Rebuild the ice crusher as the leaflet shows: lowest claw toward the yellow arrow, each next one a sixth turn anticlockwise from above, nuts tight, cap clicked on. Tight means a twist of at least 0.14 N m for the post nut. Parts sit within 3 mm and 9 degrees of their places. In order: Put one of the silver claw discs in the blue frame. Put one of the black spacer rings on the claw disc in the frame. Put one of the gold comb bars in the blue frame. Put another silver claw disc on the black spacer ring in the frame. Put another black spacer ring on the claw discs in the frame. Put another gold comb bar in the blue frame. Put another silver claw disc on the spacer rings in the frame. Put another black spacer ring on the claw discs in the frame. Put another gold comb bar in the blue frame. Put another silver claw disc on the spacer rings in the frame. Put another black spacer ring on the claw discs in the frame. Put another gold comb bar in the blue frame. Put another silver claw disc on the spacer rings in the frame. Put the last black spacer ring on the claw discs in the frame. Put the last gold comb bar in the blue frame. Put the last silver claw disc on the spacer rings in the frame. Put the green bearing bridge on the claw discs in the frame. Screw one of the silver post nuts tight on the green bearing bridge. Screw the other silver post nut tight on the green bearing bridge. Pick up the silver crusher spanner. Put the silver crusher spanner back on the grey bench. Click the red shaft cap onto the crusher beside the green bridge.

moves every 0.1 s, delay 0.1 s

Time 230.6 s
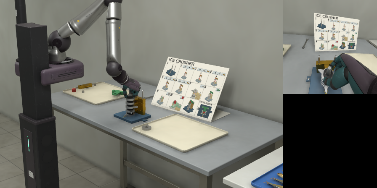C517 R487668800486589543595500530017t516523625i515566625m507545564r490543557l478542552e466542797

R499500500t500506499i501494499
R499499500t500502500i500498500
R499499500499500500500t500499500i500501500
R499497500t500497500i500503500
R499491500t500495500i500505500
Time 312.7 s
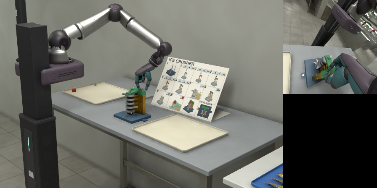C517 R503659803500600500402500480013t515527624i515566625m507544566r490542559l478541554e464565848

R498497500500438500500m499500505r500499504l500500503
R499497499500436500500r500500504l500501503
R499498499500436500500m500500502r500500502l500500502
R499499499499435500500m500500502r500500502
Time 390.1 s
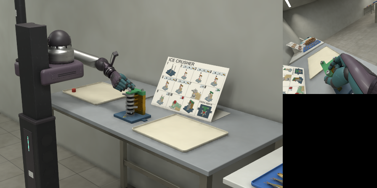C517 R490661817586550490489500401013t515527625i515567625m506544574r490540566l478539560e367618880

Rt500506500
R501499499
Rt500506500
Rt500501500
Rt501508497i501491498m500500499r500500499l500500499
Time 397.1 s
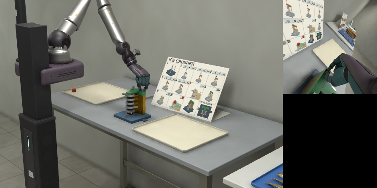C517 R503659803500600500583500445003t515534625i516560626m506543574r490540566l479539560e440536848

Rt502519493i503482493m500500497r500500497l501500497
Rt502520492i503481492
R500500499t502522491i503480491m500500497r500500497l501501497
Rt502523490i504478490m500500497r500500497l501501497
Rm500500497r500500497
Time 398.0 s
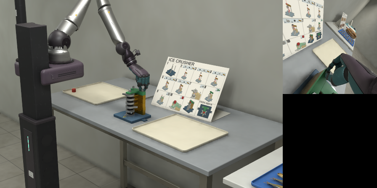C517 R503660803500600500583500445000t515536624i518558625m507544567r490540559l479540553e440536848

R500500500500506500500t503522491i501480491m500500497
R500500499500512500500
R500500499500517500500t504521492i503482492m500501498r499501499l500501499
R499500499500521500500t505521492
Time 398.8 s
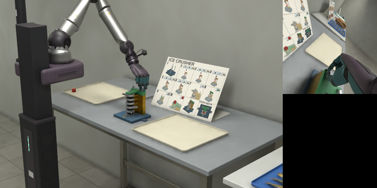C517 R504660803500600500559500419000t511536624i516558625m507545563r490542557l478541551e437543859

R499500499500522500500e500514512
R499499499500521500500
R498499499500514501500
Rt510521492r500501499
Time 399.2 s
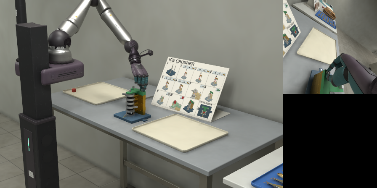C517 R504660803500600500535500406000t511536624i516558625m507545563r490542556l478541551e437548862

R499500499500502500500
hold
hold
R499499499t508515495i502487495
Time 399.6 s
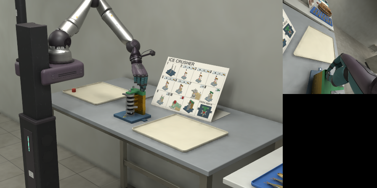C517 R504660803500600500532500405000t512536624i516558625m507545563r490543556l478541551e437548863

R499498499t502504499i500496499
Rt500499500i500501500
R499496499t500497500i500503500
R499489499t500494500i499505500m500500501r500500501
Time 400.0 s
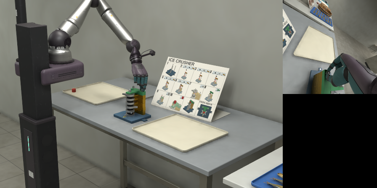C517 R503659803500600500532500405004t511534624i516560625m507545563r490543556l478541551e436548863

R499481499t502493500i499507500m500499505r500499502l501498503
R500472499m500499504r500498506l500498505
R500469499t503498500i500503500m500499507r500499504l500499504
R500476499l500500502
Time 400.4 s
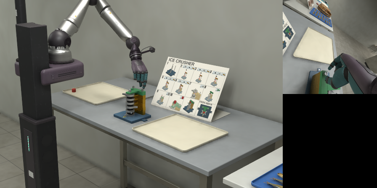C517 R503652803500600500532500405013t513527624i515566625m507544567r490541560l478540555e432542861

Rm500500505r500498503l500500502
Rr500498504
Rm499500502
Rm499500502r500500502l501500502
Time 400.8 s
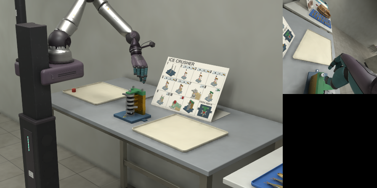C517 R503648803500600500532500405012t515528624i515567625m507543573r490539564l478540557e431541860

hold
Rt500496501i499505501
Rt500484503i499518503l500499501
Rt500470501i499530500r500501501
Rt500466498i500531497l500500501
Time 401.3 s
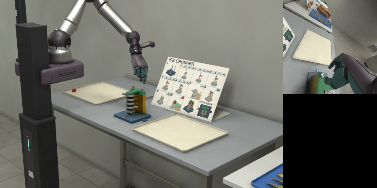C517 R503648803500600500532500405036t514512627i514585628m506543574r490540565l479539559e431541860

Rt501475496i501521496
hold
hold
hold
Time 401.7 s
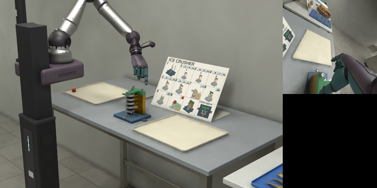C517 R503648803500600500532500405071t515488623i515605624m506543574r490540566l479539560e431541860

hold
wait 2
R501498509t500504502i500498501
R504497520t500516501i500489502
R508496538500498500500t500517498i500489501
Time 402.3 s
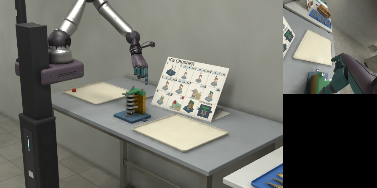C517 R504648806500600500532500405064t515493624i515601625m506543574r490540566l479539560e430541861

R510495550500497500500t500513496i500489500
R512494561500496500500t500509491
R512493567500495500500t501511485i500491489
R513492569500494500500t501512487i501488482
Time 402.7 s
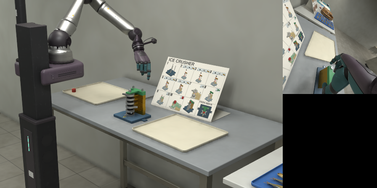C517 R508646826500600500536500407039t516511615i515588624m506543574r490540566l479539560e424544866

R514492570500494500500t501511491i501489484
R514492569501494500500t500510497i501491492
R514493570501493500500t500505499i501490498
R514493570501492500500i500495500
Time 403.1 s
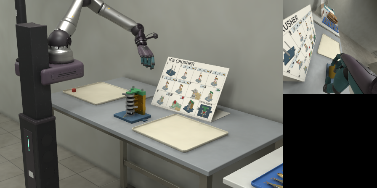C517 R513643852500600500543500410019t517523607i517573608m506543574r490540566l479539560e421549871

R514493570500492500500i500495500
R514492569500492500500i500497500
R514493569501492500500t500502500
R513499566501492500500i500499500
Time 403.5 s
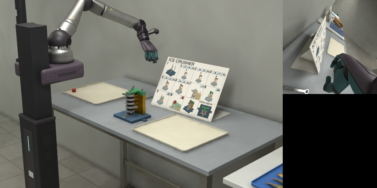C517 R519640880500600499553499415016t517524606i517568608m506543574r490540566l479539560e423556874

R512510560501492500500t501503499i501495498m500500499r500500499l500500499
R508533541500492500500t501502500i500499500m501500500r499500500l501500500
R504554520501492500500t501503499i501496498m500500499r500500499l500500499
R501568504501493500500t500500501i500502501m500500501r500500501l500500501
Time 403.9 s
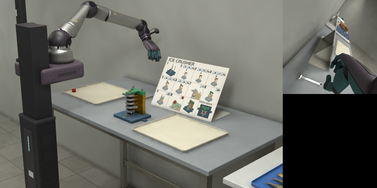C517 R522650894500600499560499420012t518527606i518566607m506543574r490540566l479539559e428568878

R500571499501494500500
R500571498501494500500
R500568498500495500500
R500558498500496500500
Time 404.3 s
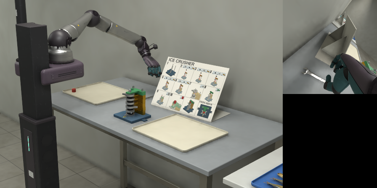C517 R522678894500600499566500425013t517527607i518567608m506543575r490540567l478539560e431581880

R500545498501497500500l500500499
R500527499501498500500
hold
R500502499
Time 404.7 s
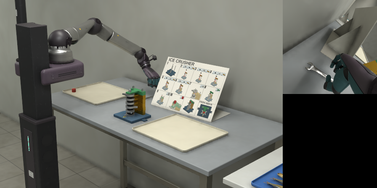C517 R522688894499600500568500426014t517526607i518567608m506543575r490540567l478539559e433589881

hold
hold
R498504496500500499500
R497510495499501499500
R497518495
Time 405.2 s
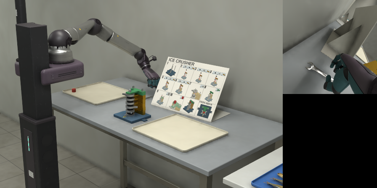C517 R521689893500600499568499426014t517526607i518567608m506543575r490540567l478539559e432590881

R498521497
R499522498
R500519498
R500515498
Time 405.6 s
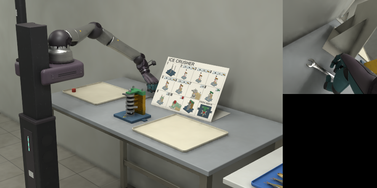C517 R521697893500600499567499426014t517526607i518567608m506543575r490540567l478539559e433596881

R500511498
R500508498
R500506499
R500504499
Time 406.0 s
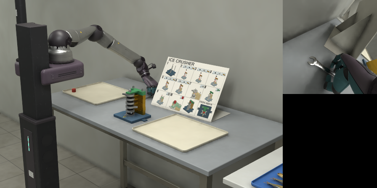C517 R521701893500600499567499426014t517526607i518567608m506543575r490540567l478539559e434599880

R500503499
hold
hold
Ri499500500
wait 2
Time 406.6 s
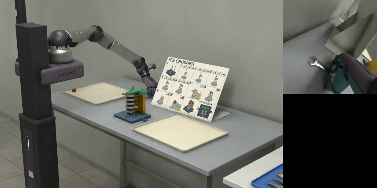C517 R521701893500600499567499426013t517527606i517567607m506543575r490540567l478539559e434600880

R499502498t501505500i500495500
hold
hold
Ri500496501
Ri500496501
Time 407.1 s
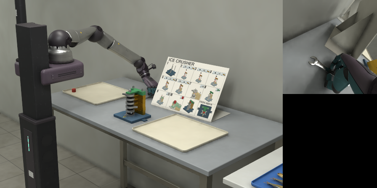C517 R521701893500600499567499426006t517531606i518562607m506543575r490540567l478539559e434600880

Rt500497501i500496501
Rt500496500i501496500
Ri501495500
hold
Ri500496501
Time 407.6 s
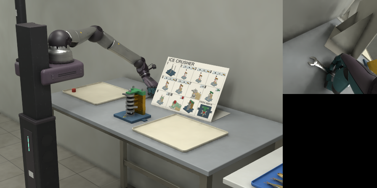C517 R521701893501600499567499426006t517529606i519557607m506543575r490540567l478539559e434600880

Ri500496501
Ri500496501
Rt500501500i500501500
Rt500504499i500499499m500500498r500500498l501500499
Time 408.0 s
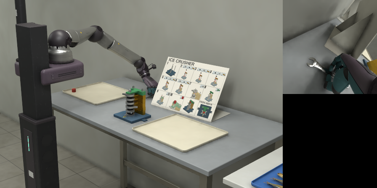C517 R521701893501600499567499426005t518527606i519553608m506543575r490540567l478539559e434600880

Rm500500497r500500497l501500497
Rt500503499i500497499m500500497
Rm500500497r500500497l501500497
Rm500500497r500500497
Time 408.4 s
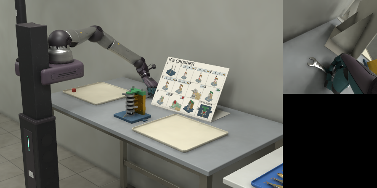C517 R521701893501600499567499426003t518530606i519554607m506543572r490540564l479539557e434600880

Rm500500497r500500497l500500498
hold
Rm500500497r500500497l500501498
hold
R499500498
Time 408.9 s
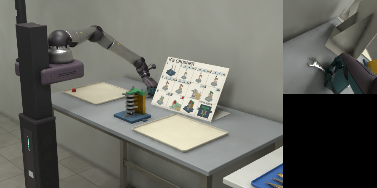C517 R521701893501600499567499426003t518531606i519554607m506543567r490540560l479540554e434600880

R499497498m500501498r500501499l500501499
R499494498
R499491498
R500488499t500502499i501495498r499501499
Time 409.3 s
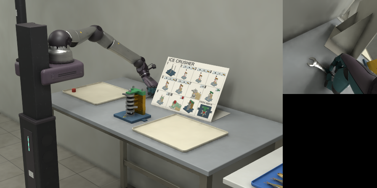C517 R521700893500600499567499426003t518531606i519554608m506544565r490541558l478541552e434598880

R500487499
R500487499
R500488498
R500487499
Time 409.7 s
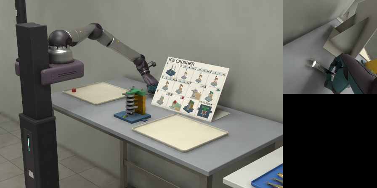C517 R521696893500600499567499426003t518531607i519553607m506544565r490541558l478541552e433595881

R500486499
R500488499
hold
hold
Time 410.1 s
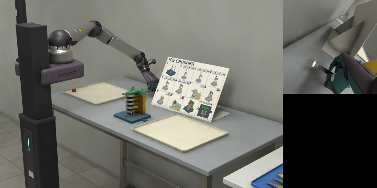C517 R521692893500600499567499426003t518531607i519553607m506544565r490541558l478541552e432592881

hold
R500497498t500504497r500501500
R500496498t500507496i501494497
R500495499t500508495i501493496m500501499r500501499l500500499
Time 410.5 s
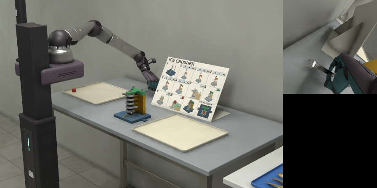C517 R521691893500600499567499426003t518531607i519553607m506544565r490542558l478541552e432591881

R499495499m500501498
R499495499r500501498l500501499
R500495498i501493497
R500495498
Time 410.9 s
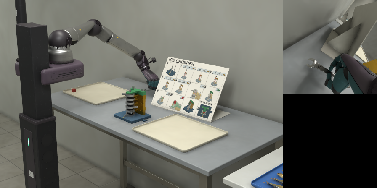C517 R521690893500600499567499426002t518532608i519553607m506545563r490543556l478542551e432590881

R500495498
R500496499
hold
hold
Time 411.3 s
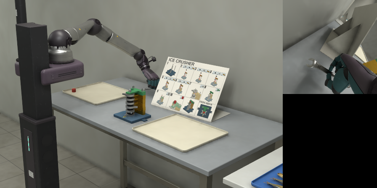C517 R521689893500600499567499426002t518532608i519553607m506545563r490543556l478542551e432590881

hold
R497492497
R493484496
R488471495
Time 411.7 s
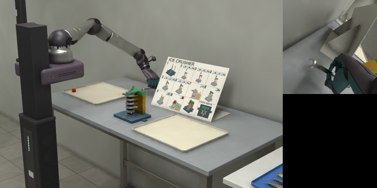C517 R520687893500600499567499426002t518532608i519553607m506545563r490543556l478542551e430587881

R484463493
R480457488501499500500
R477456481501498501500
R474459472502496502500
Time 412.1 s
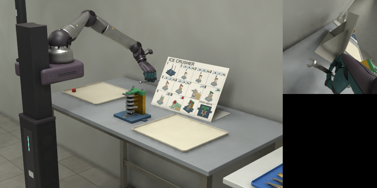C517 R514673889500600500568500427002t518532608i519553607m506545563r490543556l478542551e422573882

R473464465502493503500t500507493i501494498
R473468461503491504500
R473470459504490505500
R473470459504490506500
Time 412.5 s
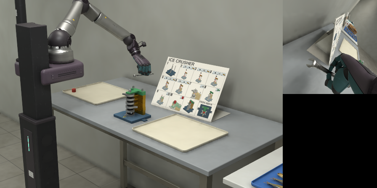C517 R504661877496600503575505434002t518533608i519553607m506545563r490543556l478542551e415553875

R473471458505489506500
R476473456505488506500
R480476453505487506500
R488482449505487507500
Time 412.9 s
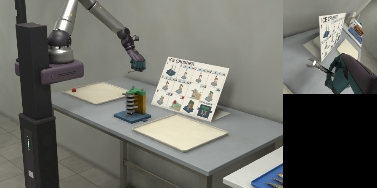C517 R495651862488599508583515446002t518533608i519553607m506545563r490543556l478542551e413535861

R497489446506487507500
R504495443506487507500
R507497442506487506500
R507498443505487506500
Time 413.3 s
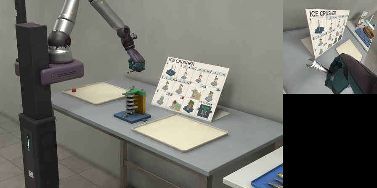C517 R494649843478597512589525461002t518533608i519553607m506545563r490543556l478542551e424523841

R507497444505487506500
R507498444505488506500
R507498443505489505500
R507498442505489505500
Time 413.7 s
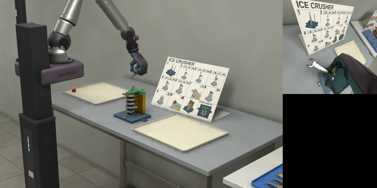C517 R496648824469594514591534477002t518533608i519553607m506545563r490543556l478542551e435519818

R507498442504490504500
R507498442504491504500
R506499442504492504500
R506499442i501495499
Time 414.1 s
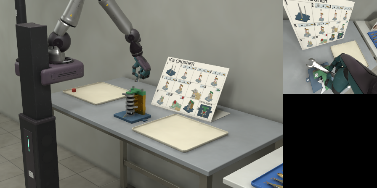C517 R499647804462591515591539489002t518533608i519553607m506545563r490543556l478542551e439519798

R506500443501497501500
R507507448
R508515455
R508523467500500500500
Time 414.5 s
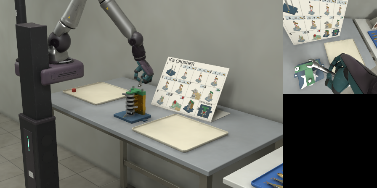C517 R501650785461591515591541492002t518533607i519555609m506545563r490543556l478542551e443522786

R506526479
R504525489
R501520495
R500512498
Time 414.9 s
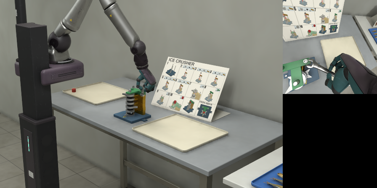C517 R504659779461591515591541492002t517533607i519555609m506545563r490543556l478542551e449528781

hold
hold
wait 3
R498499501
hold
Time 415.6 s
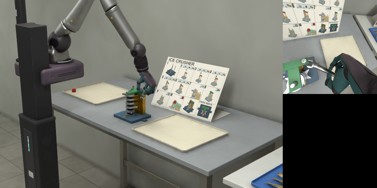C517 R504660779461591515591541492002t517533607i519555609m506545563r490543556l478542551e450529780

hold
hold
R499500501500500498500
R499502501499500495500i501493497
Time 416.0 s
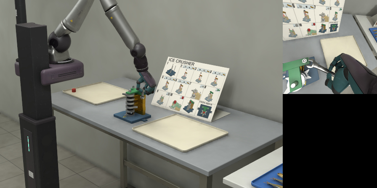C517 R503660779461591515591540492002t517533607i519555609m506545563r490543556l478542551e450529780

R499503502498500493500
R499504502498500492500
R499504502498501492500
R499504501498501492500
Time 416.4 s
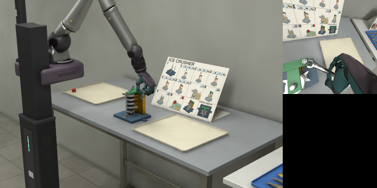C517 R504662780469594513594532491002t517533607i519555609m506545563r490543556l478542551e449529778

R499503502499500493500
R498502501499500494500
R499501501
hold
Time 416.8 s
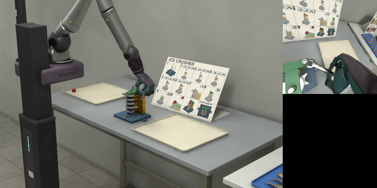C517 R504663780477597511596525491002t517533607i519555609m506545563r490543556l478542551e447529775

hold
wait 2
R498499502
R498499503
R498499505
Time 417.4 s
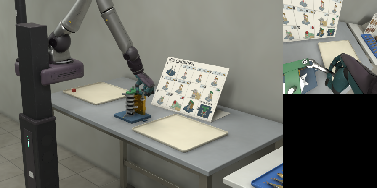C517 R504663781477597512597524490002t517533607i519555609m506545563r490543556l478542551e447529775

R498499505
R498499505
R498499505
R498499505
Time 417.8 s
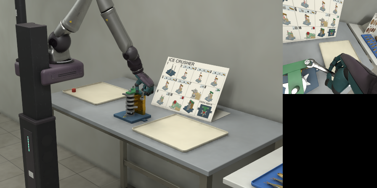C517 R504663782477597512596524490002t517533607i519555609m506545563r490543556l478542551e448529776

R497499505
R497499506
R498499505
hold
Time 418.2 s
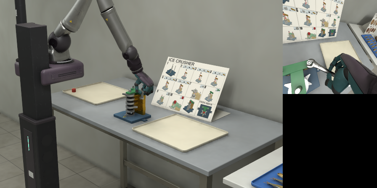C517 R503663784477597512597524490002t517533607i519555609m506545563r490543556l478542551e448528778

R499500501
hold
hold
hold
